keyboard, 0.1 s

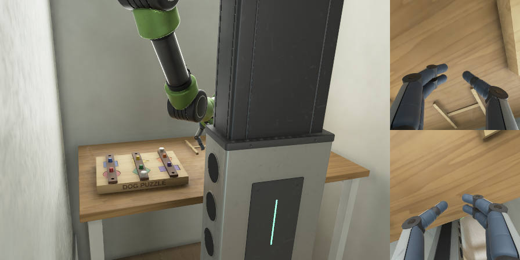R 278 458 1190, 0 100 1, 100 0 2, 27, tips 0 -22 145, 12 21 146, -12 22 146. L 74 486 1262, 0 100 0, -97 0 24, 28, tips 0 23 145, 12 -22 147, -12 -22 147. Base. Camera 563, 1 31 95, 100 -4 0

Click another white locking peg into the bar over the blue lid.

B 2 -16 0.0
